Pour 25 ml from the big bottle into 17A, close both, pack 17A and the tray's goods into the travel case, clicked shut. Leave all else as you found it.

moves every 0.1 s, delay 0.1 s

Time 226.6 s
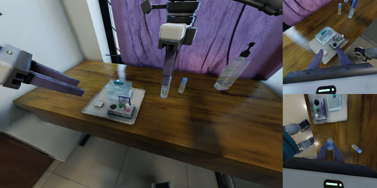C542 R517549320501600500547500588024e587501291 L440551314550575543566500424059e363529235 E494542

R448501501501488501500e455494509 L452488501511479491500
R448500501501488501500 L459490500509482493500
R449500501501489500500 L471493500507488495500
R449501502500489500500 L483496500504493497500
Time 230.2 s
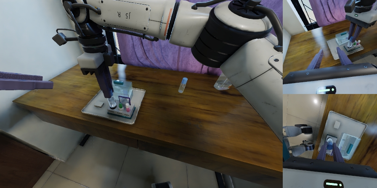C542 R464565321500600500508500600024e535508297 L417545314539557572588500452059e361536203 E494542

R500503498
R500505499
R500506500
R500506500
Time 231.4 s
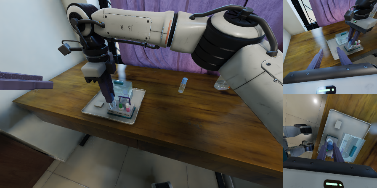C542 R464572320500600500508500600024e536511298 L417545314539557572588500452059e361536203 E494542

R500506500
R500505500
R500504500
R500503500
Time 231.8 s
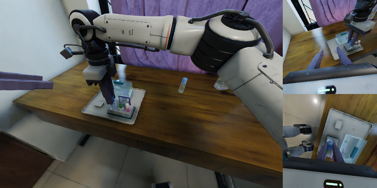C542 R464574320500600500508500600024e536512299 L417545314539557572588500452059e361536203 E494542

hold
hold
hold
R500501500500500500511
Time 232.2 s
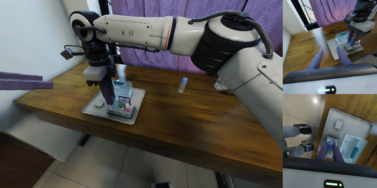C542 R464574320500600500508500600024e536512299 L417545314539557572588500452059e361536203 E494542

hold
hold
hold
hold
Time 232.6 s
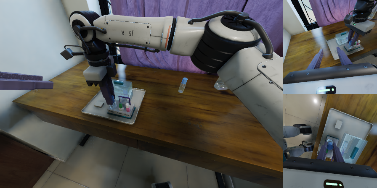C542 R464574320500600500508500600032e536512299 L417545314539557572588500452059e361536203 E494542

hold
hold
hold
hold
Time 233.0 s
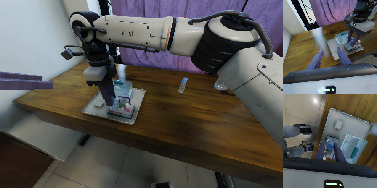C542 R464575320500600500508500600035e536512299 L417545314539557572588500452059e361536203 E494542

hold
hold
hold
hold
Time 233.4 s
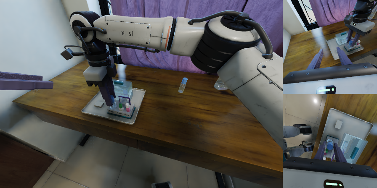C542 R464575320500600500508500600035e536512299 L417545314539557572588500452059e361536203 E494542

hold
hold
hold
hold
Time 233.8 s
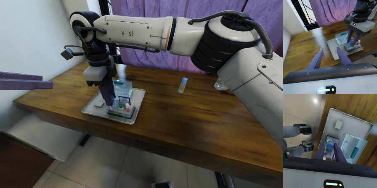C542 R464575320500600500508500600035e536512299 L417545314539557572588500452059e361536203 E494542

hold
hold
hold
hold
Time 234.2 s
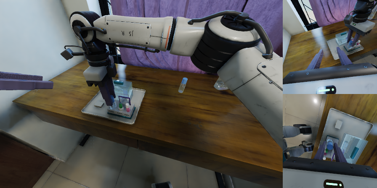C542 R464575320500600500508500600035e536512299 L417545314539557572588500452059e361536203 E494542

hold
hold
hold
hold
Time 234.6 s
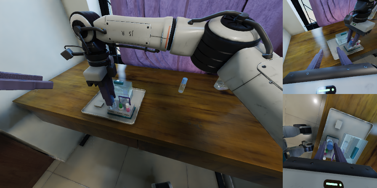C542 R464575320500600500508500600035e536512299 L417545314539557572588500452059e361536203 E494542

hold
hold
hold
hold
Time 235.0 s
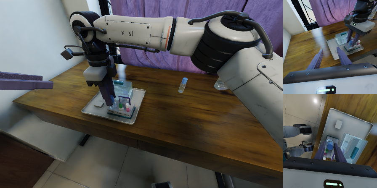C542 R464575320500600500508500600035e536512299 L417545314539557572588500452059e361536203 E494542

hold
hold
hold
hold
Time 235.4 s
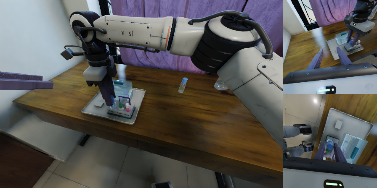C542 R464575320500600500508500600035e536512299 L417545314539557572588500452059e361536203 E494542

hold
hold
hold
hold
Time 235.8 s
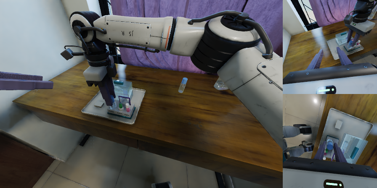C542 R464575320500600500508500600035e536512299 L417545314539557572588500452059e361536203 E494542

hold
hold
hold
hold
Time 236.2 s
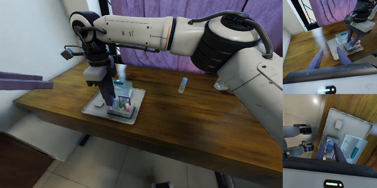C542 R464575320500600500508500600035e536512299 L417545314539557572588500452059e361536203 E494542

hold
hold
hold
hold
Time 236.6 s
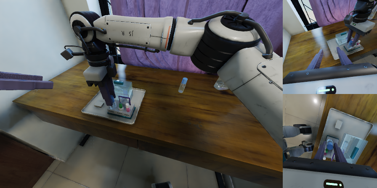C542 R464575320500600500508500600035e536512299 L417545314539557572588500452059e361536203 E494542

hold
hold
hold
hold
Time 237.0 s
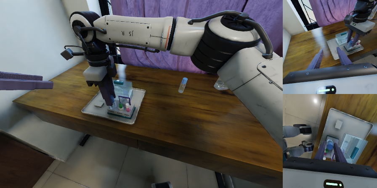C542 R464575320500600500508500600035e536512299 L417545314539557572588500452059e361536203 E494542

hold
hold
hold
hold
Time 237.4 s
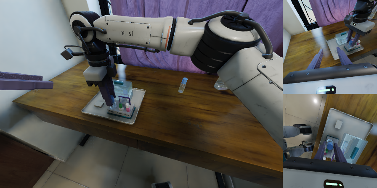C542 R464575320500600500508500600035e536512299 L417545314539557572588500452059e361536203 E494542

R500497500
R500491500500500500503
R500482501500500501500
R501475502500501503506
